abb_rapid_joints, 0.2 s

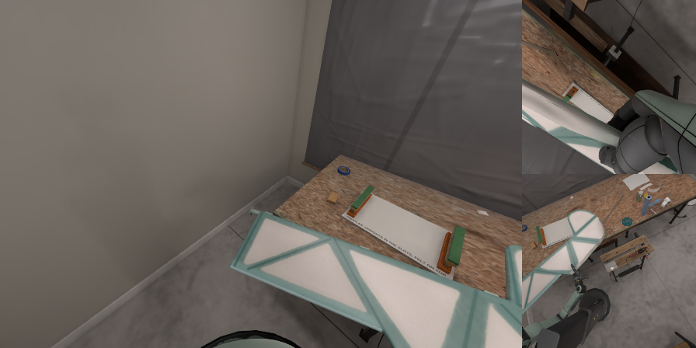R joints 115 -9 114 70 -77 114, 120 -481 1155, 65 -67 37, 30 -22 -93, 11, tips 19 47 147, 27 76 151, 4 77 152, -17 76 147. Torso joints 824. Base. Head -8 37. Camera 116 -14 1818, 79 -11 -61, -14 -99 0
MoveAbsJ [114.8,-8.5,114.3,69.5,-77.0,114.1], vmax, fine, tool0;
g_MoveTo 10.7;
Set_thumb [19.3,46.6,146.9];
Set_index [27.1,75.7,151.4];
Set_middle [4.5,77.1,151.8];
Set_ring [-17.1,76.1,147.1];
Set_torso [823.8];
Set_base [0.0,0.0,0.0];
Set_head [-8.0,37.3];

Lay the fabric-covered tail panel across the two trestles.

MoveAbsJ [115.1,-8.8,112.4,74.0,-75.8,111.8], vmax, fine, tool0;
g_MoveTo 0.0;
Set_thumb [23.7,74.9,134.5];
Set_index [26.4,50.1,141.9];
Set_middle [5.6,59.5,145.0];
Set_ring [-15.4,65.8,143.6];
Set_base [3.9,0.0,-0.2];
